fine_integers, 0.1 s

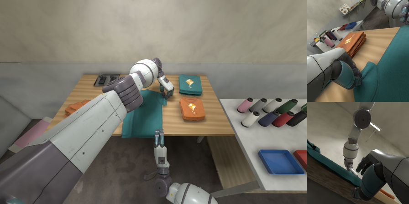R 521 -32 -5, 98 -1 -18, 18 0 98, 56, tips 21 20 153, 30 96 155, 6 96 155. L 830 -95 21, 0 -1 -100, 52 85 -1, 0, tips 20 -47 154, 28 -64 155, 6 -59 153. Base. Head 0 48. Camera 188 0 672, 67 0 -74, 0 -100 0
52148,-3203,-459,13382,13359,11141,5581,2135,2001,15312,2960,9650,15453,616,9596,15470,83045,-9498,2113,-8496,-30236,116,0,2031,-4707,15359,2792,-6375,15507,601,-5852,15317,0,0,0,2,8369

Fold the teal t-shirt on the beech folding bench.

52045,-3216,-468,13390,13367,11136,5194,2134,2301,15312,2960,9350,15453,616,9196,15470,83049,-9443,1767,-8501,-30224,98,0,2461,-7747,14094,2879,-4219,14620,647,-5177,14875,-13,17,-1,-1,8369
